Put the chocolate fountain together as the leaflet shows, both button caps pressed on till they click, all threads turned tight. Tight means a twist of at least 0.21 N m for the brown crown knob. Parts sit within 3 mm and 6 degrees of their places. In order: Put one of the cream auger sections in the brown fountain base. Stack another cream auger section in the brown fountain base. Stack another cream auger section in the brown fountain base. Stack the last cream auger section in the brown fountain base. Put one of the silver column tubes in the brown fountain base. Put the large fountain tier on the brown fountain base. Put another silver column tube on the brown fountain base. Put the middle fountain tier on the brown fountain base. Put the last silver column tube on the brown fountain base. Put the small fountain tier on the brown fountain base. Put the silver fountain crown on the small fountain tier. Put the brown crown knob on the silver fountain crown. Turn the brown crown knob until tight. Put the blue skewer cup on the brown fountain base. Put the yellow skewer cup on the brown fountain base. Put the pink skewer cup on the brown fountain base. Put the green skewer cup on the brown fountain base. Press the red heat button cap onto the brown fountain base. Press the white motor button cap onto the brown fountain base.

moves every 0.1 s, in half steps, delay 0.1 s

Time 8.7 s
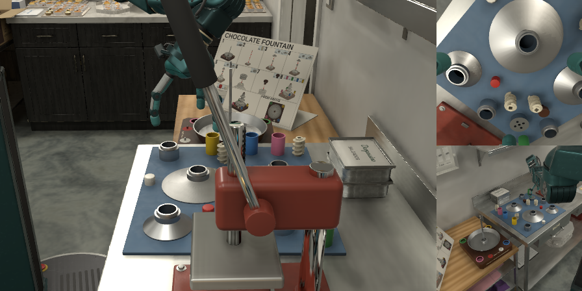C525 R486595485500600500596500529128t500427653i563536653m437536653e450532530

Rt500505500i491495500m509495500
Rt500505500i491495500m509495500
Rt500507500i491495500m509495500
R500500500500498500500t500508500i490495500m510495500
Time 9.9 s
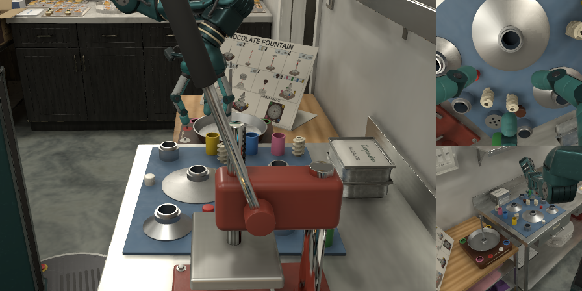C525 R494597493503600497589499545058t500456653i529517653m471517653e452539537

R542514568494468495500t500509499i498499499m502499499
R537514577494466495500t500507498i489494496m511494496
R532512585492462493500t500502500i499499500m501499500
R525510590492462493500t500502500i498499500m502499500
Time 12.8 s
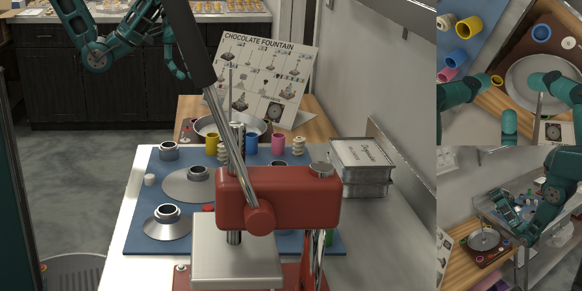C525 R480597570529595487490516598044t500469653i526515653m474515652e411589586

R489494501 B456498559
B450497567
B448497571
B450497567
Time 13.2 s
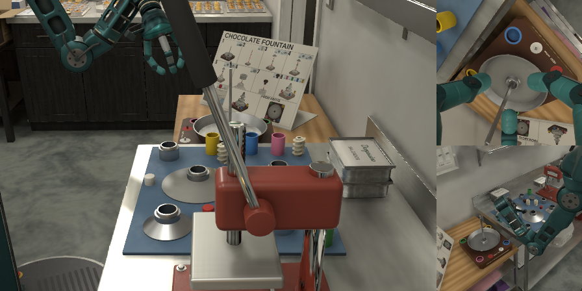C525 R460596584532595493473516595044t500469653i526515653m474515652e390589587

B456497559
B466498546
B478499528
hold
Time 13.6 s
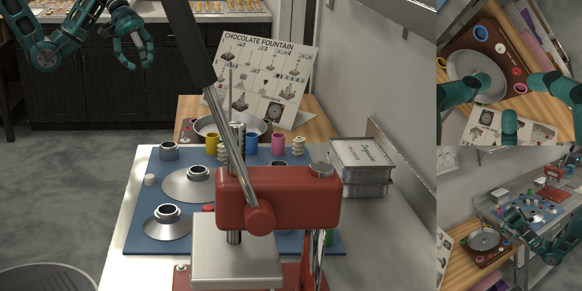C525 R442596592533594498459516590044t500469653i526515653m474515652e374589585

R507504501 B495500493
B491500478
B483500465
R494496492 B477501452
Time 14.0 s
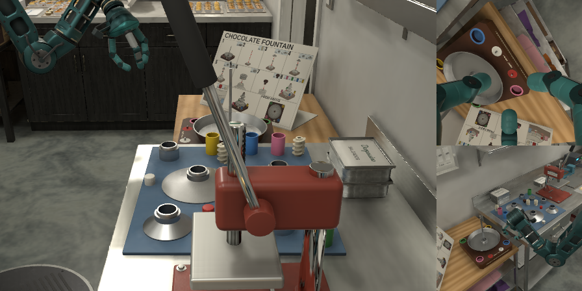C525 R441597589532595497460516590044t500469653i526515653m474515652e372589583

B471501440
R495496493 B467502432
B464502426
B462502421
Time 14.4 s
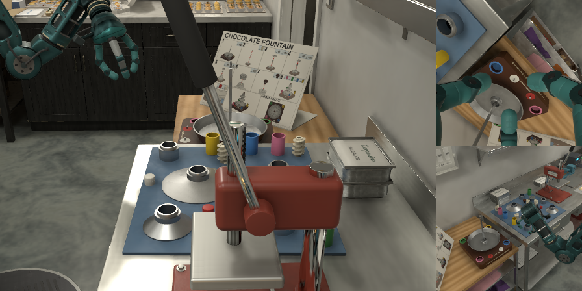C525 R433596560531595492477516596044t500469653i526515653m474515652e364589565

B462503421
B463503421
B465502427
B468502435
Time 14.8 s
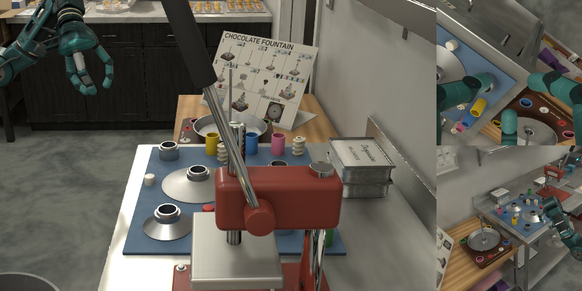C525 R421596533529595486497516599044t500469653i526515653m474515652e355589553

B472502444
B478501455
B485501470
R503502503 B492500484
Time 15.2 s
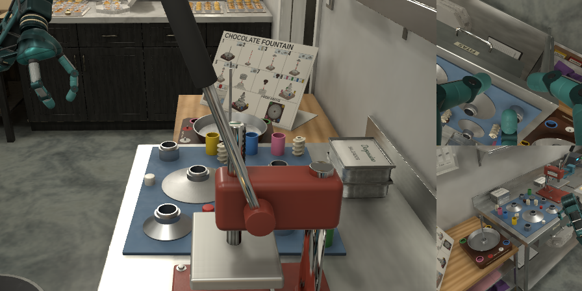C525 R404596510526595481514516598044t500469653i526515653m474515652e343589541

R505502504 B500500493
B510500492
B522500483
B534500473
